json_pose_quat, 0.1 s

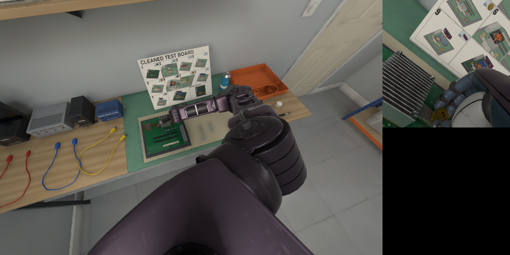R 467 -247 55, 0 0 -100, 86 -50 0, 9, tips 11 28 104, 21 50 105, 5 50 105, -8 36 47, -18 35 42. Base. Head -42 62. Camera 98 -46 703, 35 -31 -88, -67 -74 0
{"arm": {"position": [0.467, -0.247, 0.055], "rotation": [0.002, -0.867, -0.499, -0.001], "gripper": 0.009, "thumb": [0.011, 0.028, 0.104], "index": [0.021, 0.050, 0.105], "middle": [0.005, 0.050, 0.105], "ring": [-0.008, 0.036, 0.047], "little": [-0.018, 0.035, 0.042]}, "base": [0.000, 0.000, 0.000], "head": [-0.732, 1.077]}

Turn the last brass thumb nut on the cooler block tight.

{"arm": {"position": [0.467, -0.247, 0.056], "rotation": [0.002, -0.904, -0.427, 0.002], "gripper": 0.000, "thumb": [0.019, 0.048, 0.096], "index": [0.018, 0.039, 0.100], "middle": [0.005, 0.040, 0.101], "ring": [-0.008, 0.036, 0.046], "little": [-0.018, 0.035, 0.043]}}
